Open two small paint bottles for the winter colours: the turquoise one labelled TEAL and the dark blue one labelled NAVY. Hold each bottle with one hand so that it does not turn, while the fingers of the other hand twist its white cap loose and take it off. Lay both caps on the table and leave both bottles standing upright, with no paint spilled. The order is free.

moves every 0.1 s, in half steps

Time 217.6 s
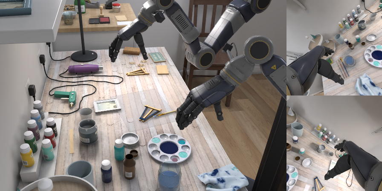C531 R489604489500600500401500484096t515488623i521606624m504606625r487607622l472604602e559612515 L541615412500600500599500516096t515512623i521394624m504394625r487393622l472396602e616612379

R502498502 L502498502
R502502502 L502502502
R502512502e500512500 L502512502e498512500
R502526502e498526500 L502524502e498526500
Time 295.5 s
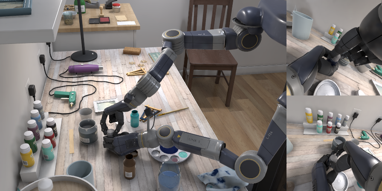C531 R472671465487594468408500539021t520529624i524564625m503565624r490542556l478542551e534610542 L468681468434541563572509569001t517462621i522445622m505447623r490455557l479459551e589663415

R499498506500460502500 Lt504458473r500501499l500499500
R499498506500462502500t496544476m503480490
R498498504500460500500
R498498504500458500500t492543477i496478491m502482491e505500529
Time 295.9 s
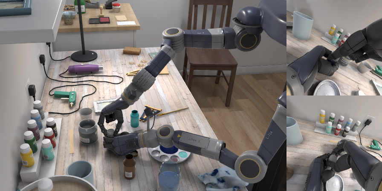C531 R471671465497594466400500508021t524528624i524565625m506563623r490543556l478542551e535610549 L468681468434541562571509570001t519462622i521445622m505447622r490456556l478458551e589663415

R500498504500458500500m500484493 Lt501457472i498521491m500516489r500501500
R500498504500462500500t490543478i497478492m500485494
R500498502498476502500
Rt488544477i499477491
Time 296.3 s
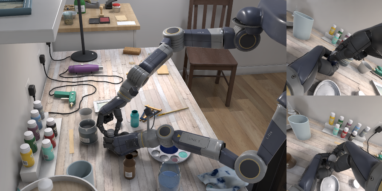C531 R471671465504594465401499488021t525528624i523565625m506562623r490543556l478542551e536611553 L468681468433541562571509570001t519462622i521445623m505448622r490456555l478458551e589663415

R502498502500496500500
Rt487542478i497478492m500487495 Lt499457472i498522489
Rt487541479i495480492
R502500502500492500500t486539481i495482493m500488496
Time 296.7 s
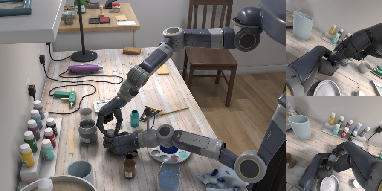C531 R471671465504594466401500488021t524528624i524565625m506563623r490543556l478542551e536611553 L468681468433541562571509570001t519462622i521446623m505448622r490456555l478458551e588663416

R500500502500480500500m501489496 Lt498457473i498520491
R500500502500466500500t487540480i498480493m501488496
R500500502500458500500
R498500504500458500500t488540479i498482493m500485494
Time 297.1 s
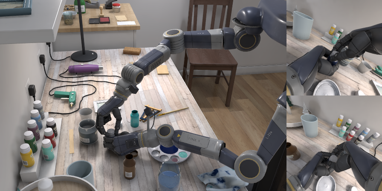C531 R471671465512594468406500465020t523529624i524563625m507564624r490543556l478542551e536613554 L468682468433541562571509570001t519463622i521445623m505448622r490456555l478458551e588663416

R498500504500458500500 Lt497457472m499516490
R500500504500456500500t487539480i497484494m500486495e502522482
R497498508500458502500i498489496m499485494
R493498509500458502500 Lm498514491
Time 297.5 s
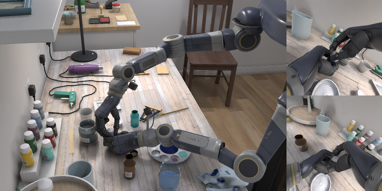C531 R472671464520594472419500442013t521533623i523557623m508565624r490543556l478542551e537618550 L468682469434542563571509569001t518463622i521445623m507449622r490456555l478458551e588663416

R491500511502458500500t489534483i499492497m498484494
R493500509502458500500t488532484
R493498509500460502500 Li498522490m498513491
R495500510500462502500t486529485i499493498m501486495
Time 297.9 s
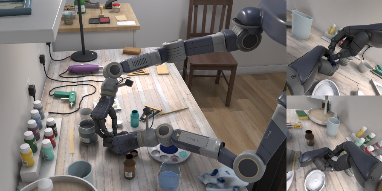C531 R471671464527594479442499419010t525536622i523558623m505563623r490543556l478542551e536619540 L468682469434542562571508570002t518463622i521444624m507449622r490456555l478458551e587663415

R497500510500474500500t484527486i499494498m501487495
Rt482524488i499495498m501489496
Rt494519492i499491497m499486496
Rt493516494i499493498m499488497 Lt497457472i497521490m498512491
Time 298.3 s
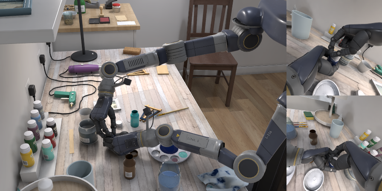C531 R471671463529594481448499414001t526543620i523556623m506562623r490543556l478542551e535617533 L468682469435542563572508569001t518463622i522445624m507449622r490456555l478458551e587663415

Rt495514494
Rt493505498i499500500m500495498r500499502l500499501 Lt496457473i497519491m498512492
Rt491489503i500510502m500505501r500497504l501498505 L505494490502498504500t497456472m499513490
Rt489478504i501517502m501512502r500498508l501499506
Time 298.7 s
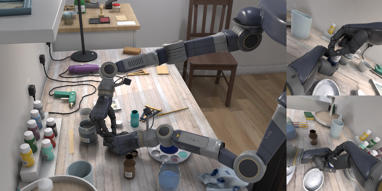C531 R471670463529594481449499414002t529542621i522559624m506560622r490541559l478540554e535617533 L468682469435542563572508569001t517463622i524446623m508448623r490456556l478458551e588663415

Rt488476504i501516502m501514503r500499505l501498507 Li496516493m497513491
Rt486474504i501515502m501516504
Rt484477502i501513501m500513502r500500502 Lt498458473i497518492
Rt490493500m500508501 Li499523489
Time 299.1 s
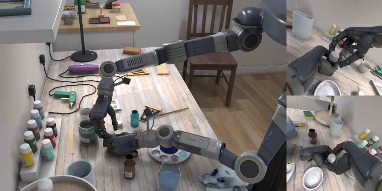C531 R471671465530594482449499414043t515515624i524572625m507574625r490541564l479539559e535617533 L468681468434541563571508569000t515462621i520445623m507448623r490455557l478458551e588663415

R502502500502502500500t497502500i500508501r500500502 Lt500468483i500520491m498511493
R502500500502516500500t501506500i500507501r500500502 Lt498488496i500506498m499504498r500501500
R504500500502530500500t503502500i500510501m499507501 Lt500501500i499498500m499499500r500500501
R506500503500536500500t502500500m499506501e506508565 Lt499502500i499497501m500498500r500500501
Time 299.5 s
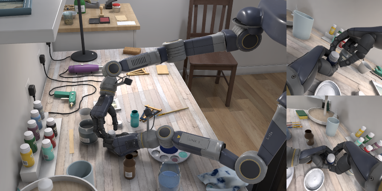C531 R471670465527594479439500420043t514519624i524575625m507578626r490540566l479539559e536618540 L468681468434541563571508569003t516464622i521444623m508447624r490455557l478458551e589663415

R508500501500538500500i500509500 Lt499502499i499497500m500497499r500500501
R508500499500538500500m500497500 Lt499503500i499496500m500497499r500500499
R508498499500536502500i500496500m500495499 Lt499514501i500486501m500481500r500502503l500501501
R506496501500536500500i500493500 L502498498t499518503i502487502m500481502r500502504l501502505
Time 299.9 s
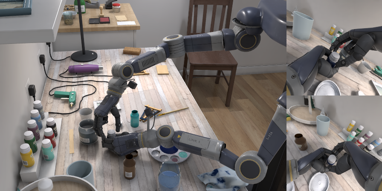C531 R471670465519594472418500443046t515518624i524581625m506578626r490540566l479539559e537618551 L468681468434540563571509569024t515473622i520434624m508435623r490457559l478459552e589664415

R506496501500536500500 Lt500513502i502490501m500486502r500503506l500501504
R504498500500536500500i500496500e497468512 Lt500504501m499496501r500501503l500501503
R504500500500536500500 Li502498500r500500502l500500502
R506500501500538500500 Lr500500502
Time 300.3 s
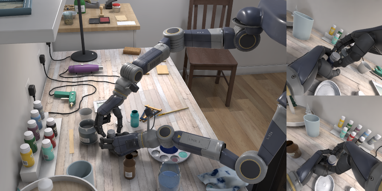C531 R472670465511594468406500467043t515518624i524576625m506577625r490540566l479539559e536611554 L468681468434540563571509569039t515481624i523427625m507426625r490458563l478460556e589663415

R506498501500538500500 Ll501500502
R504496500498536500500
R504498498498536500500 Lr500501501l500500502
R504500498500538498500e494486477
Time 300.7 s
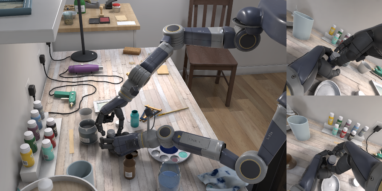C531 R472670465502594465400500494043t515518624i524575625m506577625r490540566l479539559e536608553 L468681468434540563571509569039t515481624i524427625m507426625r490459565l478460559e589663415

R504500498500538498500 Lr500501501l500500501
R504498500500536500500 Lr500501501
R506498501500536500500
R504498500500536500500
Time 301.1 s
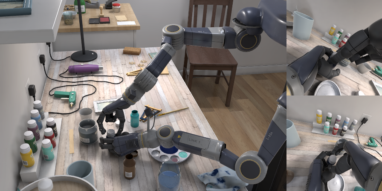C531 R472670465493594466402500522043t515518624i524575625m506577625r490540566l479539559e534606548 L468681468434540563571509569039t515481624i524427625m507426625r490460566l478460559e589664415

R504500498500536500500
R504500498500536500500e496498459
R504498498502536500500
R504498500502536500500
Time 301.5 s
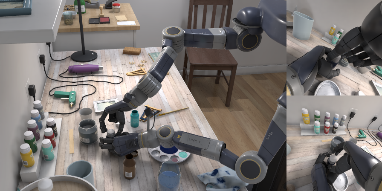C531 R472670465483594470412500548043t515518624i524575625m506577625r490540566l479539559e534606540 L468681468434540563571509569039t515481624i524427625m507426625r490460566l478460559e589663415

R504500498500534500500
R504500500500522500500
hold
hold
R502500500i500499500
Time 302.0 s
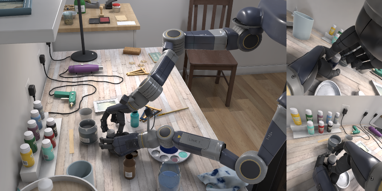C531 R472670465480594472419500559043t515518624i524575625m506577625r490540566l479539559e534607535 L468681468434540563571509569039t515481624i524427625m507426625r490460566l478460559e589664415

R502504500t500508499i499496499m500496499r500500499 Lt500497500i500503500m500504500
Rt500503500i500496500m500497500r500499500 Lt500496500i500504500
Rt500510500i500489500m501489500r500499500 Li500504500m500504500
Rt500510500i500489500m501489500r500500501 Lt500497500i500504500m500504500
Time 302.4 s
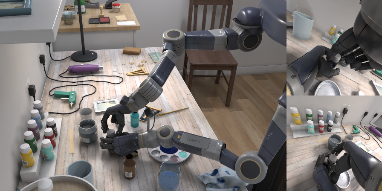C531 R472671465480594472419500559033t515523624i524570625m506572625r490540566l479539559e534607534 L468681468434540563571509569032t515477624i524430625m507430625r490460566l478460559e589664415

Rt500509500i500495500m500490500 Lt500497500i500504500m500504500
Rt500504499i499496499m500498499r500501500 Li500504500m500504500
Rt502524492i498488496m499490496r500500498l500501499 Lt500497500i500504500m500504500
Rt505540481i497479492m499482491r500500497l501500497 Lt500497500i500504500m500504500
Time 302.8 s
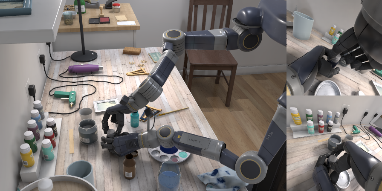C531 R472671465480594472419500559025t515526625i524566626m506566625r490540566l479539559e534607534 L468681468434540563571509569024t515474624i524435625m507435625r490460566l478460559e589664415

Rt506546475i496475490m499478489r500500497l501500497 Lt500497500i500504500m500504500
Rt507544476r500500497l501501497 Lt500497500i500504500m500504500
Rt507542479i496473490r500500497l501501498 Lt500497500i500504500m500504500
Rt506535485i499477492m498481492r500500497l500500498 Lt500497500i500504500m500505500
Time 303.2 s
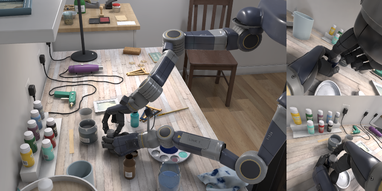C531 R472671465480594472419500559023t514528624i522567626m507566625r490540562l479540556e534607534 L468681468434540563571509569017t515471624i524439625m507439625r490460566l478460559e589664415

Rt505533486i500479493m498483493r500500497l500500498 Lt500496500i500499500
Rt504533486i499480493l500500498 Lt500492498i499504498m499504498
R500498500t504531487i497481493m499486494r500501497l500501498 Lt503472489i497515494m499513493r500499498l501500498
Rt504530489i496482494l500501498 Lt506456475i495525489m498521487r500500497
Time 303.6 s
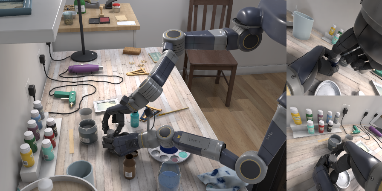C531 R472671465480594472419500559023t514528624i525566626m506565625r490540559l479540553e534607534 L468681468434540563571509569008t516466623i523443624m506443624r490460565l478460559e589664415

Ri497482494r500501498 Lt504462479i496520491m499518489r500500497l501500497
Rt507537484i496479493m500483493r500501499l500501499 Lt503465481m498515491r500499497
Rt508543480i497478492m500482492 Lt504463478i494516492m498517489l501500498
Rt509546476i496477490m499481491r500501499 Lt505459474i491517492m499520487r500499498l500500498
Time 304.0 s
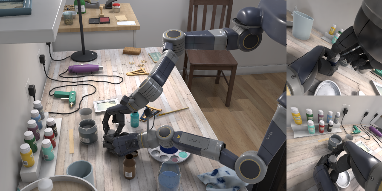C531 R472671465480594472419500559023t514526624i524564625m506564624r490541557l478541551e534607534 L468681468434541563571509569000t517462621i528448622m507446623r490457561l479460556e589663415

Rt508545477m498482491r499501499 Li492519491m497519487r500499498l500500498
R500500504500498500500t508542480i495479491m499483492r499501499 Lt504461475i495522489r499499498l500500498
R499500506500486500500t508541481i496479492e500494520 Ll500499498
R499500506500472500500
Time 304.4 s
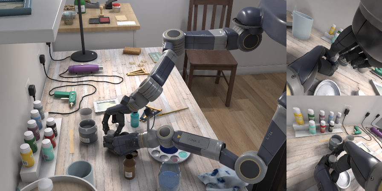C531 R472671464481594471418500557023t514527624i523564626m506564624r490542556l478542551e534607536 L468681468434541563572509569000t518460621i523445623m506447623r490455558l479460553e588663415

R499500506500466500500t507539482i497480492m499485493
R499498506500464500500t505538483m499486494 Lt503462476r500501499l500499499
R499498506500464500500t503537484i498480493m499487495 Lt502464478i496520491m498517489
R497500506500464500500t502539482i498479492e503500532 Lt501468482i497517492m499514490r500501499l500499499
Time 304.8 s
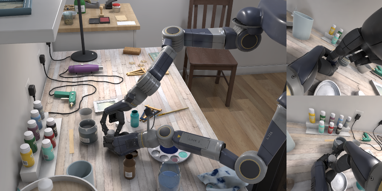C531 R472671465489594468405500531023t520526625i523565626m506563624r490542556l478542551e534607544 L468681468434541563571509570000t518461621i523446622m506448623r489455557l478459552e589663415

R498500504500464500500t500540482 Lt499474487i497514495m499511493r500501499l500499499
R500500504500462500500 Lt498473487r500501499
R500500504498462500500t497540482m500489496 Lt499468483i499518493m499512492
R500500504498462500500e504502522 Lt498467483i498517492m497510493
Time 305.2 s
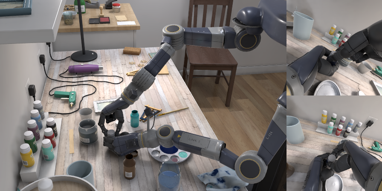C531 R472671465498594466400500504022t522526624i523565626m506561623r490542556l478542551e535607550 L468681468433541562571509570000t519463621i522446623m508449622r490456555l478458551e589663415

R498500502500462500500t494538483m500491497 Lt498467482
R498498502500464500500 Lt499463478i496517491m498513491
R500498504498478500500t492539483i498481493m500493498 Lt501458473i494515493m497514490
Rt491539483m500494499 Li494514494
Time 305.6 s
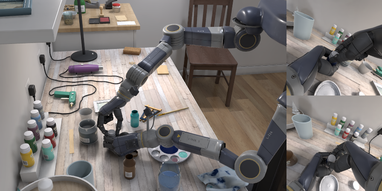C531 R471671465506594466402500482021t524526625i523565625m506560623r490542556l478542551e536608553 L468681468433541562571508570000t519462621i523448621m506449622r490457554l478458550e588663415

R502500502t490538484 Lt500459474i496516493m499515490
Rt489537484 Lt498461475i499521490
R500500504500496500500t488535485i498481493m500495499
R498500504500482500500t488535485 Lt497461475i497518491
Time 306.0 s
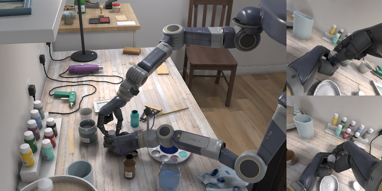C531 R472671465506594466402500482022t522526625i523565626m506560623r490542556l478542551e536608553 L468681468433541562571509570000t520461621i523448622m505450621r489457554l478458550e588663416

R498500504500468500500t488534486i498482494m501496499
R497500506500460500500t488534486
R498500502500458500500t497533487i497479493m500494499
R502502498500458500500t511511497i497483495m499491497 Lt494465479i499515493m499511493
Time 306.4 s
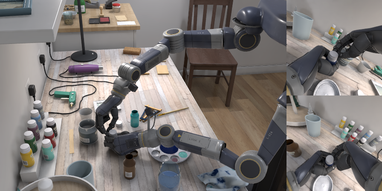C531 R470671465515594469410500456000t507552615i523559624m507560624r490542556l478542551e536613553 L469681469434540563571509569000t520461621i521449622m506450621r489457554l477458550e589664415

R504500498500460500500t505480509i500503501m500502501r500498508l501498507 Lt496461475i498516492m499513491
R506502499500460500500t505479509m500502501r500498507l501498506 Lt496461475
R506502499500462500500t504481507i501505501 Lt496461475
R506502499500476498500t505485505r500500502l500500502 Lt495461475i497512494
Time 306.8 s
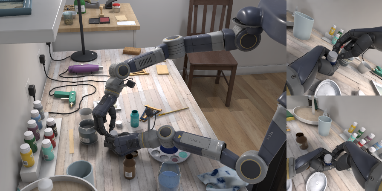C531 R470670465522594474426499433009t512537623i523562625m506561625r490540563l479540557e536618547 L469681468433540563571509570000t520461621i523451621m506450621r489456555l477458551e589664416

Rt505489503r500500502l500500502 Li497511495
hold
R502498500500500500500t500501500r500500502 L502498500500500500500
Rt499504499l500500501 Li495508497
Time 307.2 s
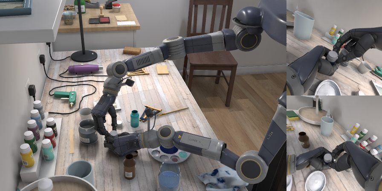C531 R470670465524594475428499430019t517527626i524561625m506561625r490540565l478540559e536618546 L469681467433540563571509570000t520460621i526451621m506450622r489456555l477458551e590664416

Li495506497
Li495509496
Li496514493
R506500501t499499500i500501500m500502500 Lt497465479m498513492
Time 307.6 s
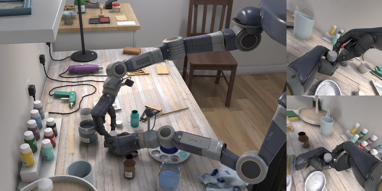C531 R470670465524594475428499430016t516531625i524563626m506562625r490540566l478539559e536618546 L469681467433540563571509570000t520459620i524448622m506450622r489456555l477458551e590664415

Rt499490500i500511500m500510500 Lt496483493i497506498m499506497
Rt500486500i501519500m500516500 Lt500499500i498498501m499500500
Ri500521500 Lt499501500i499497501m500498500
Ri500518500 Lt499502500i500497500m500497500
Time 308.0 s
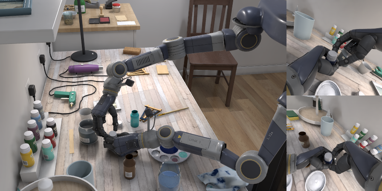C531 R470670465524594475428499430040t515519625i524574625m506575625r490540566l478539559e536618546 L468681467433540563571508570000t522462621i525446623m506448623r489456555l477458551e589664415

Rt500498500i500513500m500501500 Lt498503499i500497499m500497499
Ri500498500 Lt497511501i501489501m500485501r500501502l500501501
Ri500492500 Lt495520502i500481502m500478501r500502506l501503503
Lt495516503i501480502m500478501r500504506l501502506
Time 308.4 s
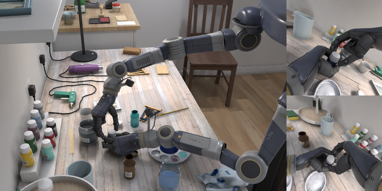C531 R470670465524594475428499430048t515517625i524583625m506578625r490540566l478539559e536618546 L469681468433540563571509570015t519469622i525440623m506438623r490457556l477458551e589664416

Ri500494501 Lt497508502i498483501m500491501r500502506l501501504
Ri500494500m500499500 Li497488501m500500501r500500504
Ri500494500 Lr500499503l500500502
Ri500498500 Li499500500r500500502
